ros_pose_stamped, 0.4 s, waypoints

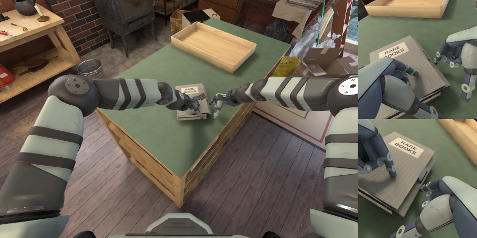R 602 -153 871, -20 40 -90, 98 7 -19, 61, tips 13 -11 103, 13 89 104, 5 37 63, -8 34 56. L 585 -90 894, -10 -60 -80, -98 -8 18, 56, tips 13 10 103, 13 -79 106, 5 -37 63, -9 -33 55. Base. Head 0 54. Camera 129 -1 1458, 58 0 -81, 0 -100 0
right_pose: {position: {x: 0.6017, y: -0.1527, z: 0.8705}, orientation: {x: -0.678, y: -0.698, z: -0.076, w: 0.215}}
right_gripper: {position: 0.0610}
right_thumb: {thumb_x: 0.0131, thumb_y: -0.0107, thumb_z: 0.1032}
right_index: {index_x: 0.0126, index_y: 0.0890, index_z: 0.1038}
right_middle: {middle_x: 0.0051, middle_y: 0.0367, middle_z: 0.0627}
right_ring: {ring_x: -0.0084, ring_y: 0.0338, ring_z: 0.0558}
left_pose: {position: {x: 0.5852, y: -0.0901, z: 0.8945}, orientation: {x: 0.715, y: -0.622, z: 0.166, w: 0.272}}
left_gripper: {position: 0.0558}
left_thumb: {thumb_x: 0.0128, thumb_y: 0.0103, thumb_z: 0.1033}
left_index: {index_x: 0.0129, index_y: -0.0793, index_z: 0.1061}
left_middle: {middle_x: 0.0050, middle_y: -0.0369, middle_z: 0.0626}
left_ring: {ring_x: -0.0086, ring_y: -0.0334, ring_z: 0.0555}
base: {forward: 0.0000, left: 0.0000, turn_left: 0.000}
head: {pan: 0.002, tilt: 0.944}

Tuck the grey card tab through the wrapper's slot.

right_pose: {position: {x: 0.6014, y: -0.1522, z: 0.8706}, orientation: {x: -0.678, y: -0.699, z: -0.076, w: 0.215}}
right_gripper: {position: 0.0606}
right_thumb: {thumb_x: 0.0133, thumb_y: -0.0105, thumb_z: 0.1033}
right_index: {index_x: 0.0132, index_y: 0.0888, index_z: 0.1044}
right_middle: {middle_x: 0.0049, middle_y: 0.0371, middle_z: 0.0634}
right_ring: {ring_x: -0.0084, ring_y: 0.0339, ring_z: 0.0558}
left_pose: {position: {x: 0.5857, y: -0.0900, z: 0.8905}, orientation: {x: 0.715, y: -0.622, z: 0.166, w: 0.272}}
left_gripper: {position: 0.0556}
left_thumb: {thumb_x: 0.0133, thumb_y: 0.0102, thumb_z: 0.1036}
left_index: {index_x: 0.0139, index_y: -0.0793, index_z: 0.1061}
left_middle: {middle_x: 0.0051, middle_y: -0.0370, middle_z: 0.0634}
left_ring: {ring_x: -0.0086, ring_y: -0.0334, ring_z: 0.0563}
base: {forward: 0.0001, left: 0.0002, turn_left: 0.000}
